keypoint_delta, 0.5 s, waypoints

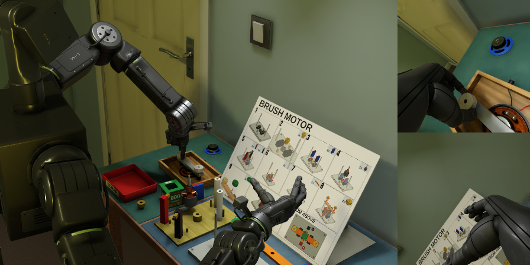R 167 634 1020, -2 -16 99, 100 -1 2, 81, tips 13 -10 103, 18 89 104, 3 90 105, -11 90 102, -24 88 86. L -50 830 1500, 0 100 0, 17 0 -99, 15, tips 12 -21 104, 13 -58 105, 5 -38 53, -8 -35 47, -18 -35 43. Base. Camera 884, 0 45 89, 100 0 0

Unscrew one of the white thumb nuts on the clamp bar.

R499499500501501501501501501 L499501500459500510539501488t500506500i500495500m500501509r500501506l501503505 B500500500
